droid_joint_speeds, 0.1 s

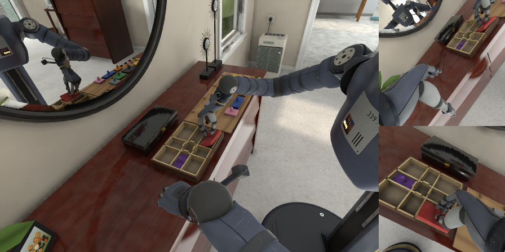R joints 37 39 -34 111 43 -92 65, 530 -189 846, -16 33 -93, 92 -28 -26, 9, tips 18 36 124, 26 63 127, 6 58 125, -10 43 56, -22 42 51. L joints 101 63 -101 109 -90 51 -173, 539 226 951, 0 0 -100, -77 64 0, 96, tips 15 12 123, 21 -106 124, 4 -106 125, -13 -107 122, -28 -104 102. Torso joints 629. Base. Camera 442 475 1461, 19 -73 -65, -98 -18 -9

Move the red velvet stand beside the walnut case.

[-0.06, 0.45, 0.15, 0.36, 0.16, -0.07, -0.03, 0.77, 0.000, 0.000, 0.000, -0.009, -0.006, -0.008, 0.000, 0.011, 0.001, 0.000, -0.001, 0.016, 0.000, -0.001, 0.011, 0.01, -0.01, 0.00, 0.01, 0.00, 0.02, 0.02, 0.00, 0.000, 0.000, 0.000, 0.000, 0.000, 0.000, 0.000, 0.000, 0.000, 0.000, 0.000, 0.000, 0.000, 0.000, 0.000, -0.005, 0.000, 0.000, 0.00]
